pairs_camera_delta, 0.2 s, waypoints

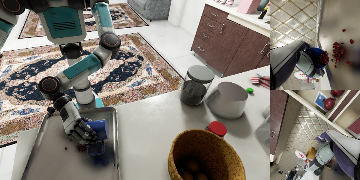R -452 -70 467, 99 -13 2, 11 72 -68, 93, tips 15 -10 122, 21 103 119, 4 105 123, -13 105 119, -28 101 98. L -163 161 566, 72 50 47, -14 -56 82, 74, tips 17 -5 123, 21 -97 121, 4 -90 123, -13 -87 119, -28 -88 105. Camera 595, 4 -72 -69

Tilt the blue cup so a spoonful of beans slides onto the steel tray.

R: position x=+2 y=+0 z=+0 rotation rx=+0.0 ry=+0.0 rz=+0.1 | L: position x=+17 y=+0 z=+2 grip=-15 thumb thumb_x=+1 thumb_y=-40 thumb_z=-10 index index_x=+0 index_y=+18 index_z=+2 middle middle_x=+0 middle_y=+16 middle_z=-2 ring ring_x=+0 ring_y=+4 ring_z=+0 little little_x=+0 little_y=+0 little_z=+0
